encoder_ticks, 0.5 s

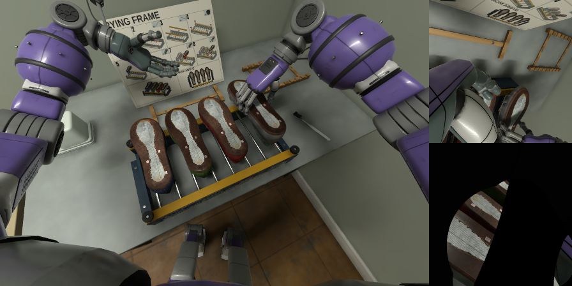R joints 85 30 -61 75 102 -97 -77, 469 -96 154, -9 -5 -99, -52 85 1, 72, tips 15 3 125, 21 90 126, 4 92 125, -13 95 121. L joints 64 39 -19 71 105 -92 92, 546 182 259, -8 -99 14, -22 16 96, 92, tips 15 7 124, 21 -100 125, 4 -101 125, -13 -101 121. Torso joints 467. Base. Head 6 63. Camera 132 6 535, 45 5 -89, 10 -100 0
3014,2385,1352,2906,3209,948,1176,72,15,3,125,21,90,126,4,92,125,-13,95,121,2776,2495,1828,2857,3246,1006,3093,92,15,7,124,21,-100,125,4,-101,125,-13,-101,121,467,0,0,2048,2113,2764

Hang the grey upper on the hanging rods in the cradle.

2978,2374,1343,2871,3180,974,1131,58,17,46,117,20,67,124,4,79,124,-12,89,122,2776,2495,1828,2857,3246,1006,3092,93,16,7,124,20,-101,125,4,-100,125,-13,-101,121,467,0,0,2048,2113,2764
